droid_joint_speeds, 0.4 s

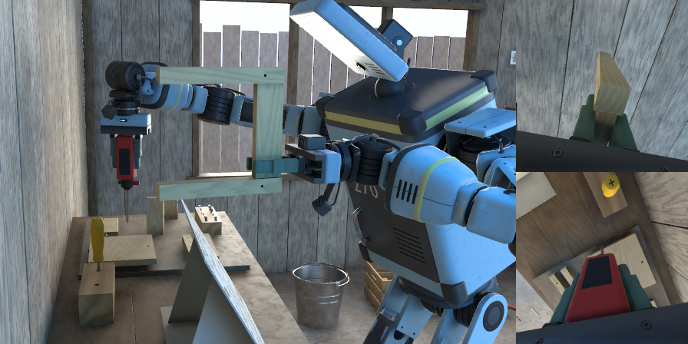R joints 121 45 -81 69 -90 106 145, 587 -365 1102, 1 0 -100, 87 -50 1, 42. L joints 99 62 -68 137 6 -69 -102, 550 231 1207, 100 -10 2, 10 100 0, 15. Torso joints 442. Base. Camera 1018 1097 1405, -47 -86 -21, -88 47 2

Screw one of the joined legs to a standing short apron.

[0.00, 0.00, 0.00, 0.00, 0.00, 0.00, 0.00, 0.73, 0.00, 0.00, 0.00, 0.00, 0.00, 0.00, 0.00, 1.00, 0.000, 0.000, 0.000, -0.037]
